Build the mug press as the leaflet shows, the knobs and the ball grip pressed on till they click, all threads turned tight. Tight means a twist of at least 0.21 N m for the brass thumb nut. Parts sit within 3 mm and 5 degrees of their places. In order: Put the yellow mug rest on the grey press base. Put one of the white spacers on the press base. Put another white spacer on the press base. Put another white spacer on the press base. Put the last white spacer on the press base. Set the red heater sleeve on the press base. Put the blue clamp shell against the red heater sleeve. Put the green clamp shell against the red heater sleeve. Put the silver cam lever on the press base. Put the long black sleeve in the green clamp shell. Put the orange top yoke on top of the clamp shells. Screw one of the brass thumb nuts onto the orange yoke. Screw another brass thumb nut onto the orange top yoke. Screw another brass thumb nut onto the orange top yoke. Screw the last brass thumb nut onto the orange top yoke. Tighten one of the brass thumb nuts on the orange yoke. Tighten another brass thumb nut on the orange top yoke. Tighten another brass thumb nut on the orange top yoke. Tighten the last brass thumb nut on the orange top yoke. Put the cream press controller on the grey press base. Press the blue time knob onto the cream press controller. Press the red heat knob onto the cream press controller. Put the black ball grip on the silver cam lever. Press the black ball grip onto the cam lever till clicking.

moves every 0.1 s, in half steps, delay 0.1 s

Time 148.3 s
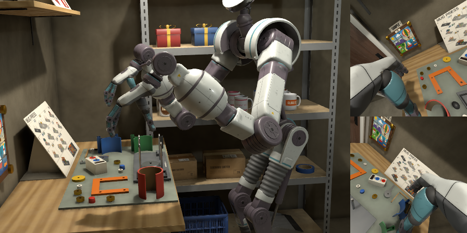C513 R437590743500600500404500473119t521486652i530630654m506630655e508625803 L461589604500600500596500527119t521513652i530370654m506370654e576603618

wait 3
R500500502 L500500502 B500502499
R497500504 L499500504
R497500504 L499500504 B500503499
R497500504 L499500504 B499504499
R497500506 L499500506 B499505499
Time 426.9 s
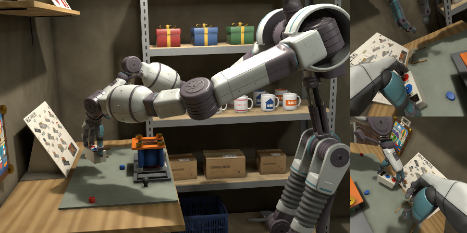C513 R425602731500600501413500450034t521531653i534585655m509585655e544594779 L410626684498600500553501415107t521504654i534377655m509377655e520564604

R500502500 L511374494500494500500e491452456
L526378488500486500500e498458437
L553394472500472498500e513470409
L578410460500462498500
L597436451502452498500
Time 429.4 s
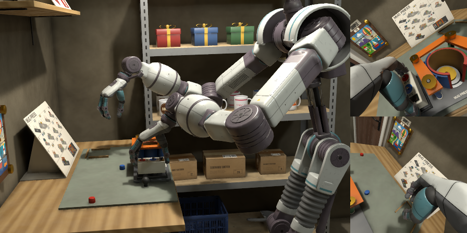C513 R426603731500600501413500450034t521531653i534585655m509585655e544594779 L473634653499600499600501508107t522504654i534377655m509377654e553580552

L502510500
L502510500
L500508500
L500508500
L500510500
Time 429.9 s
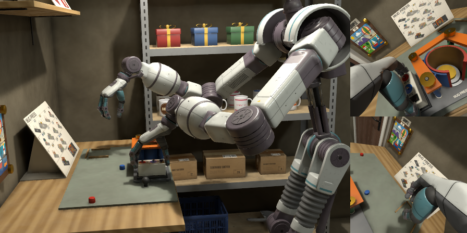C513 R425603731500600501413500450034t521531653i534585655m509585655e544594779 L473637653499600499600501508107t522504654i534377655m509377654e554581552

L500512500
hold
L500502500
hold
hold
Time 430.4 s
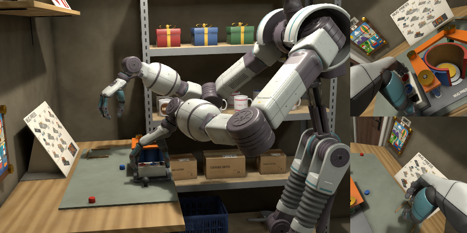C513 R425603731500600501413500450034t521531653i534585655m509585655e544594779 L473639653499600499600501508107t522504654i534377655m509378654e554582552

hold
hold
Lt500496501i500502501m500503501
Lt500499500i500501500m500501500
L500496500t500501500i500499500m500499500
L500492500
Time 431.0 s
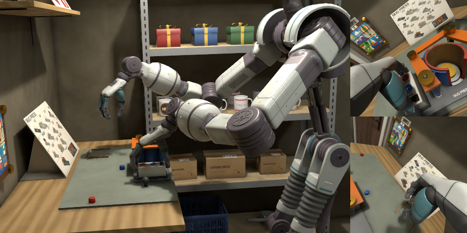C513 R425603731500600501413500450034t521531653i534585655m509585655e544594779 L473639653499600499600501508108t522506653i534377655m509377655e555582552

L500476500t500501500i500499500m500499500
L500460500i500499500m500498500e488482496
L500452500t500503500i500497500m500496500e485478495
L500454500t500504500i500498500e487480496
L500472500m500498500
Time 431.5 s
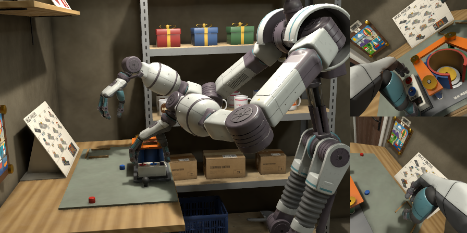C513 R426603731500600501413500450034t521531653i534585655m509585655e544594778 L473632653499600499600501508113t522508653i534373655m509374655e553579551

hold
Lt500501500
hold
L500494500t500497501i500501500m500501500
L497468504500502500500t500493501i500504500m500505500
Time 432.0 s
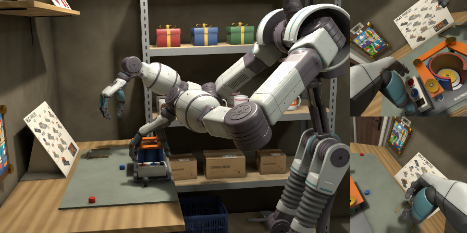C513 R426603731500600501413500450034t521531653i534585655m509585655e544594779 L473628653499600499600501508118t522511653i534373655m509373655e552578551

L493438507500508500500t500490501i500507500m500508500
L483418515500518500500t500490500i500509500m500510500
L474418522500526500500t499491499i500510500m500511500e467452501
L467430531500534500500t499492499i500510500m500511500e467450505
L462444536500540500500t500491500i500510500m500511500
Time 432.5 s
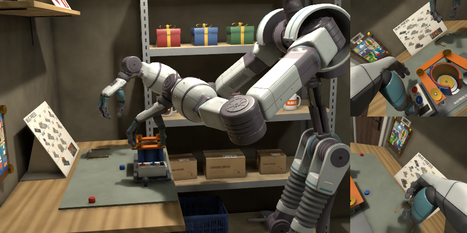C513 R426602731500600501413500450034t521531653i534585655m509585655e544594779 L470614656499600499600501497093t522498654i534385655m509384655e547571551

L461458538500544498500t500490500i500510500m500511500
L459472538500544498500t500489500i500510500m500511500
L459482538502544500500t500491500i500511500m500511500
L459490538502544500500t500491500i500511500m500510500
L459500538502544500500t500491500i500511500m500511500
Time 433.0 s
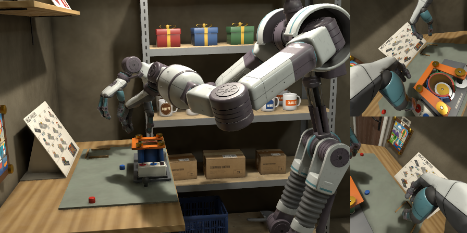C513 R426603731500600501413500450034t521531653i534585655m509585655e544594778 L460604665499600498592500460061t521483653i534401655m509402655e540562554

L459508538502544500500t500491500i500506500m500505500e473484526
L459518538502544500500t500492500i500506500m500505500
L457524538502544500500t500500499i500503499
L459536538502544500500t500497499i500506499m500505499
L460546536502544500500t500498500i500501500m500502500
